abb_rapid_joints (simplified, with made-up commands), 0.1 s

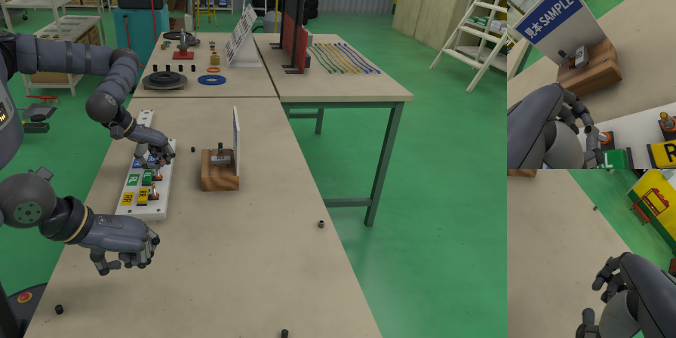R joints 95 107 -99 126 82 -48 6, 399 -419 124, 6 1 -100, 96 26 6, 15, tips 17 26 106, 17 68 108, 7 44 74, -10 40 66, -21 39 59. L joints 78 18 -95 120 37 -102 108, 455 8 60, 6 1 -100, -98 -17 -6, 3, tips 17 -33 106, 18 -58 108, 7 -45 63, -10 -43 56, -22 -42 51. Torso joints 653. Base. Camera 475 -926 621, 22 82 -52, 97 -24 3
T_ROB_R: MoveAbsJ [95.5,107.3,-98.6,126.5,82.5,-47.9,6.0], v10, fine, tool0;
T_ROB_R: g_MoveTo 14.7;
T_ROB_R: Set_thumb [17.2,25.9,106.2];
T_ROB_R: Set_index [17.5,67.6,107.7];
T_ROB_R: Set_middle [6.6,43.6,73.8];
T_ROB_R: Set_ring [-9.8,40.1,65.9];
T_ROB_R: Set_little [-21.2,38.7,59.2];
T_ROB_L: MoveAbsJ [78.2,18.5,-95.5,119.6,37.4,-101.8,108.3], v10, fine, tool0;
T_ROB_L: g_MoveTo 3.0;
T_ROB_L: Set_thumb [17.0,-33.5,106.1];
T_ROB_L: Set_index [18.2,-58.3,108.2];
T_ROB_L: Set_middle [6.6,-44.7,62.9];
T_ROB_L: Set_ring [-9.9,-42.8,55.7];
T_ROB_L: Set_little [-21.6,-41.6,51.1];
Set_torso [653.0];
Set_base [0.0,0.0,0.0];

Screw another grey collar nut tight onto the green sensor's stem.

T_ROB_R: g_MoveTo 14.3;
T_ROB_R: Set_thumb [17.2,25.2,107.0];
T_ROB_R: Set_index [17.5,67.5,107.6];
T_ROB_R: Set_middle [6.6,43.3,73.4];
T_ROB_R: Set_ring [-9.9,40.2,65.8];
T_ROB_R: Set_little [-21.0,38.7,59.2];
T_ROB_L: MoveAbsJ [77.1,18.6,-96.5,119.1,35.8,-101.0,108.6], v80, fine, tool0;
T_ROB_L: g_MoveTo 0.0;
T_ROB_L: Set_thumb [17.0,-38.3,103.1];
T_ROB_L: Set_index [19.4,-51.0,104.6];
T_ROB_L: Set_middle [6.6,-44.7,62.8];
T_ROB_L: Set_ring [-10.1,-42.6,55.6];
T_ROB_L: Set_little [-21.2,-41.6,51.2];
Set_base [-0.2,-0.1,0.0];
